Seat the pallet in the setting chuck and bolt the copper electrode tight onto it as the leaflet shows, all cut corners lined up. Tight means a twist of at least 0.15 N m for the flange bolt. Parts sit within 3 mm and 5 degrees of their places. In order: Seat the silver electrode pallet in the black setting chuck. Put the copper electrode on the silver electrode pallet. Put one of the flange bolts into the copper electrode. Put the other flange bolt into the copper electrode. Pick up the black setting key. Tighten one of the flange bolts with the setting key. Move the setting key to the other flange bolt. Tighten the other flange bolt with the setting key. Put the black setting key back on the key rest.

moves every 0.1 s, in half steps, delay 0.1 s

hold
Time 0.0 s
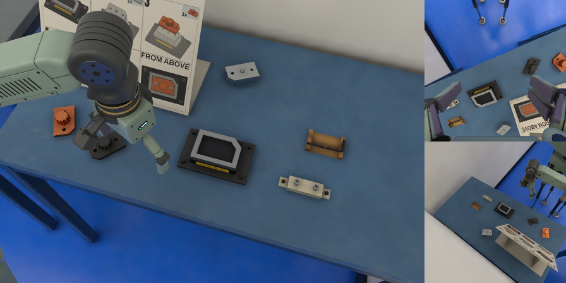C562 R468645321500600500423500564120e385620317

Re505508507
Re510522519
hold
hold
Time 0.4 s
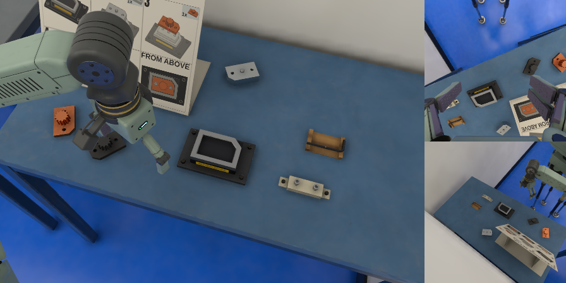C562 R468645322500600500423500564120e386622319

hold
hold
B502497501
B505492504
B509485508
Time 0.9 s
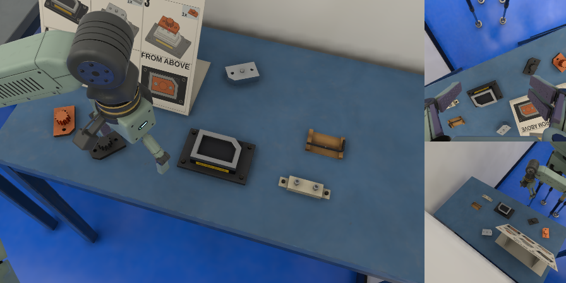C562 R468645322500600500423500564120e387623319

B514478512
B518472514
B520468516
B523463519
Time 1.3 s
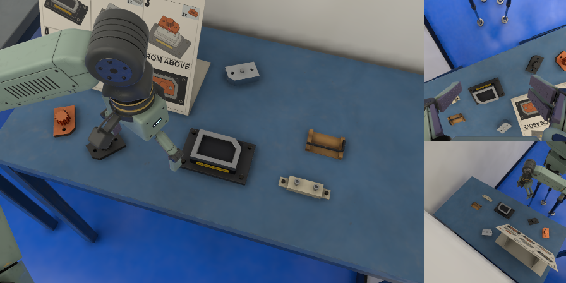C562 R474645323500600500421500562120e393623318

B525461521
B527459522
B528458522
B527458522
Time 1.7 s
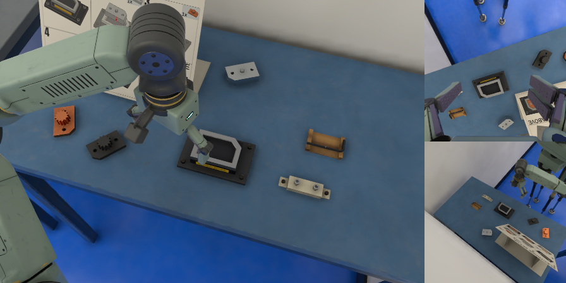C562 R486645326500600500418500557120e405623316

B526459521
B524461520
B522465518
B520470516
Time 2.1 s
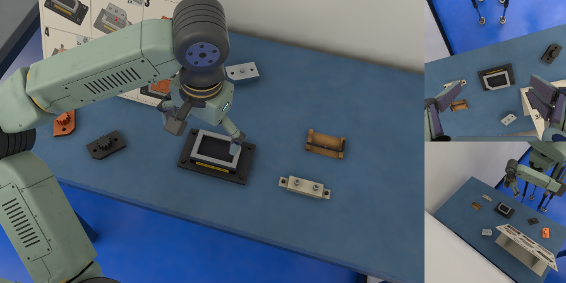C562 R499645329500600500414500552120e418623315

B516475513
B512480510
B508486507
B505493504
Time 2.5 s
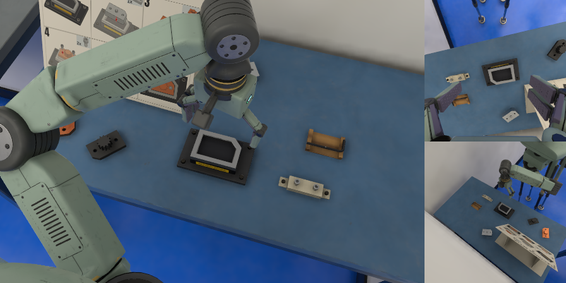C562 R507645332500600500412500548120e427623315

hold
hold
hold
hold
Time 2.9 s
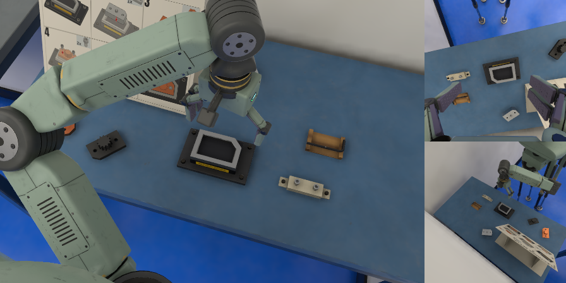C562 R508645333500600500412500548120e428623315

hold
R501500503500498500460
R502504513500488500460
R506510529500474500460
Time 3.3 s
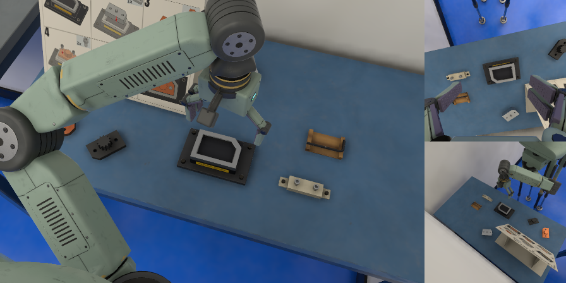C562 R508645333500600500411500546118e428623315

R511518557500450500460
R518526582500428500464
R520530602500412500500e532490516
R522534610502404501500e541502528
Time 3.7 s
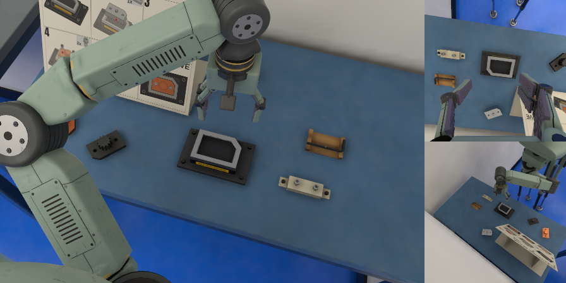C562 R511650346500600499400500508085e431621315

R523536612503402499500e548504530
R524538615503398499500e553520540
R523534612503400499500e557522542
R524538615503398499500e567518541
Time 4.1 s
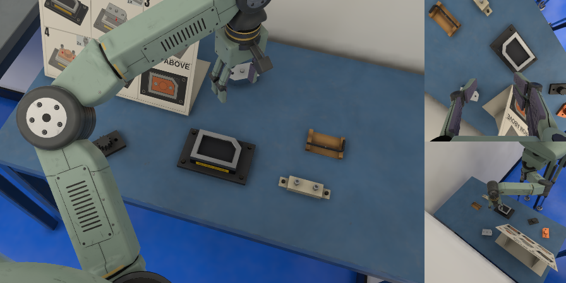C562 R515657370500600499420499440072e442622322

R524538611502402501500
R522542610503402499500
R521552607504406500500
R521560600504412500500
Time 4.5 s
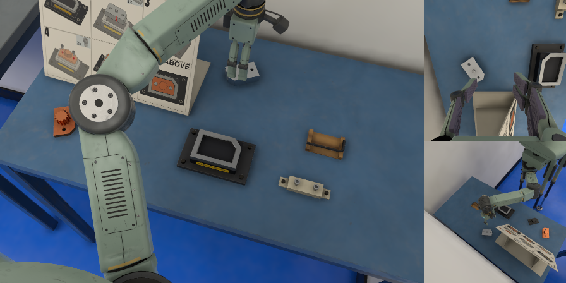C562 R520665393500600499478499402072e457626330

R519572580502430501500
R512578555502450501500
R505568531503474499500
R503546511
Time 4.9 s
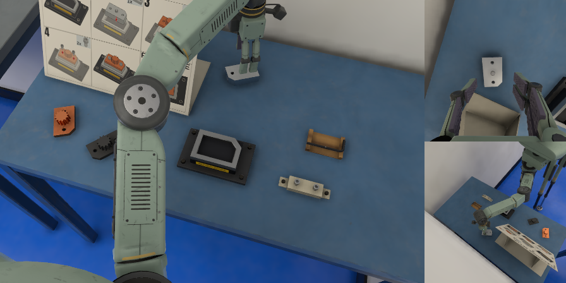C562 R523680407500600499523499403072e471634336

R499522502
R500508500
hold
hold
R500508500
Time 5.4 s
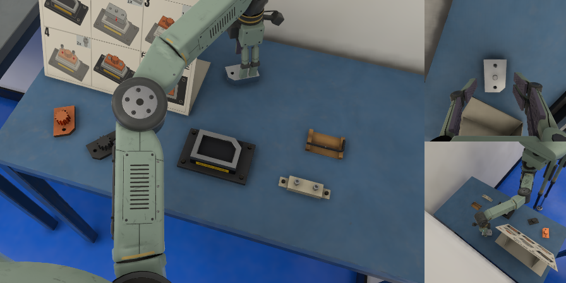C562 R523684408500600500524500403072e469637337

R500518500
R499534502
R499544502
R499540502
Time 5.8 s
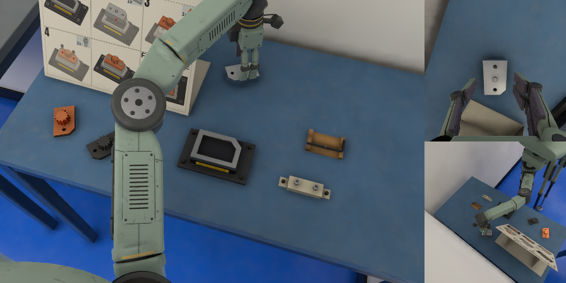C562 R523688408500600500524500403072e468639337

R500526500
R500512500
hold
hold
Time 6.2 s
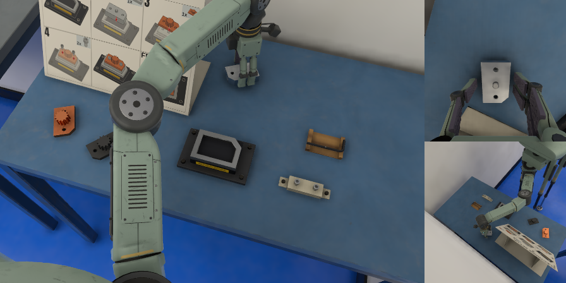C562 R523694408500600500524500403072e467641338

R502498501500500500460
R502500501500500500460
R500500500500500500460
R500500500500500500460
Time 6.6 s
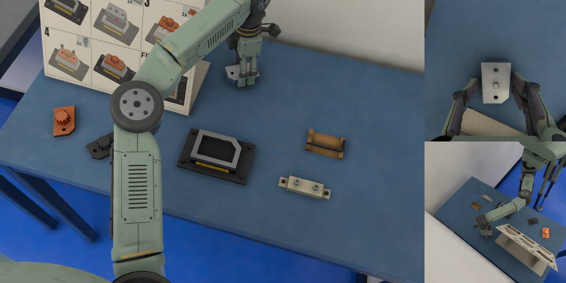C562 R523694408500600500524500403064e467641338

R500498500500500500460
R500500500502500501490
R500500500502500501490
R500500500500500500490
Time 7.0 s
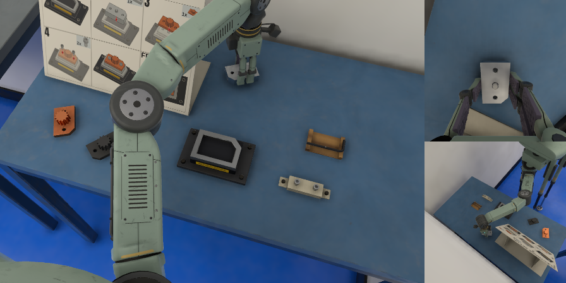C562 R523694408500600500524500403052e467641338

hold
hold
R500486500
R501468498
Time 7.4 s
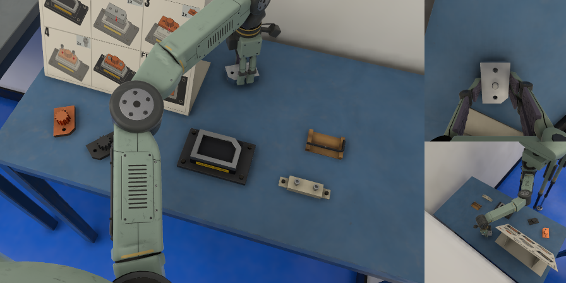C562 R523694408500600500524500403051e467641338

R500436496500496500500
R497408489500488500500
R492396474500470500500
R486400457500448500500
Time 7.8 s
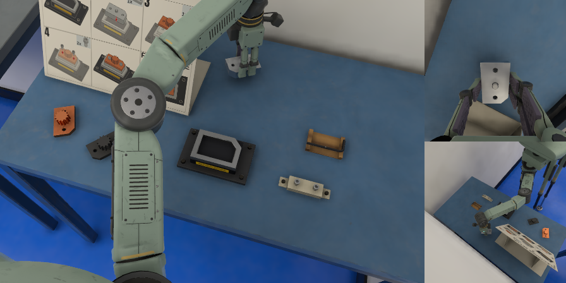C562 R523683407500600500527500404051e469636336

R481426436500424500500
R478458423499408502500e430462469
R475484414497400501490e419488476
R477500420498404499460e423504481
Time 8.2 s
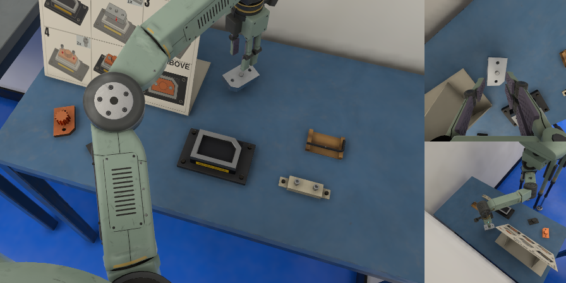C562 R519667396500600501570501428042e460625330

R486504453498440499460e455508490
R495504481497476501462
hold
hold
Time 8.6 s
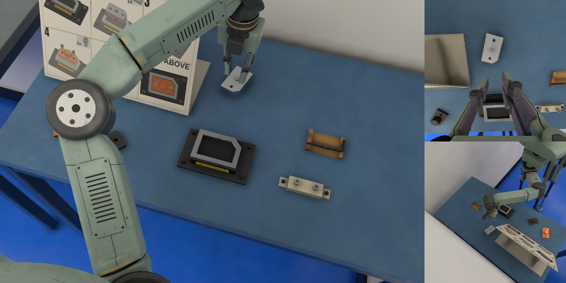C562 R516666385500600501594500466022e449626327

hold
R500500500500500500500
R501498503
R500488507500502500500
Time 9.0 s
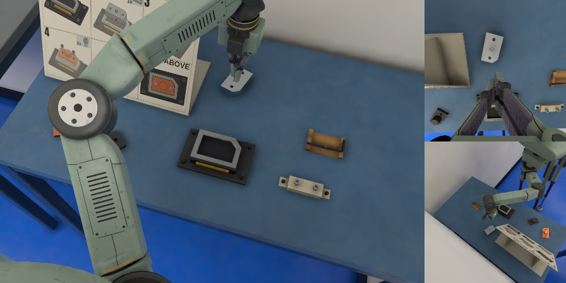C562 R516666385500600500594500466000e450626328

R500482521500508500540
R503482548500518500540
R504498569500526500540
R505526572500526500540
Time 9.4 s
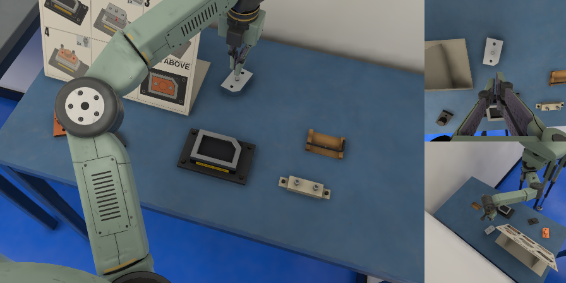C562 R516663389500600500592500461006e454626329

R504554558500522500540
R502576536500514500540
R501584522502508501540
R499566509503504499535
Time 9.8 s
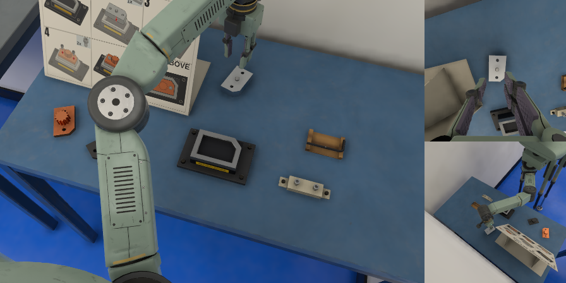C562 R517673401500600499585499447041e462633334

R499540502
hold
hold
R500500500
